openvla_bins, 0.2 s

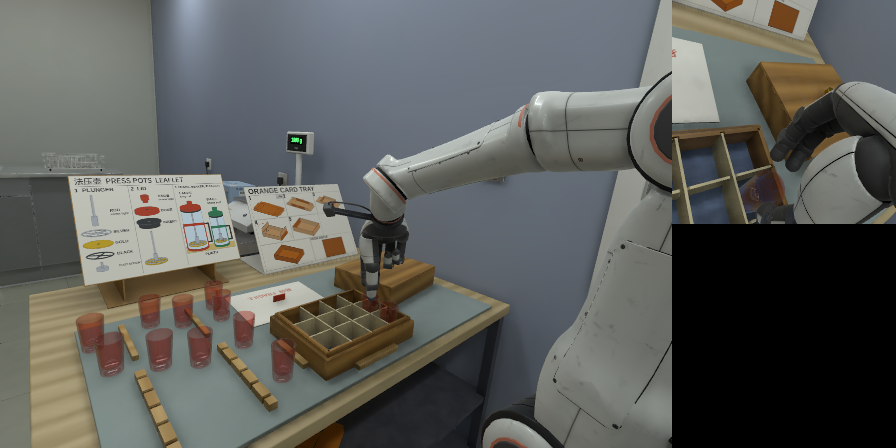R 82 144 809, -2 97 25, 8 -24 97, 48, tips 22 32 177, 34 101 178, 9 102 178, -14 58 89, -30 56 81. Base. Camera 1278, 6 -97 -23

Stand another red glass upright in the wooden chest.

121 103 118 128 128 128 90 128 128 128 128 128 128 128 128 128 127 128 130 128 128 130 128 128 128
